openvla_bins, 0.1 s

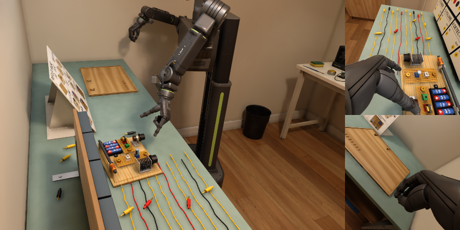R -252 -491 1879, -8 87 48, -84 20 -50, 0, tips 13 41 100, 22 42 103, 4 42 105, -8 35 51, -18 34 46. L -87 37 1073, -74 66 15, -57 -73 38, 57, tips 13 8 104, 13 -86 105, 5 -36 62, -8 -34 55, -18 -33 50. Base. Camera 679, 8 -87 -48

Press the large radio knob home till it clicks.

128 128 128 128 128 128 0 128 128 128 128 128 128 128 128 128 128 128 128 128 128 128 128 132 123 113 150 125 180 128 128 128 128 128 128 128 128 128 128 128 128 128 128 128 128 128 128
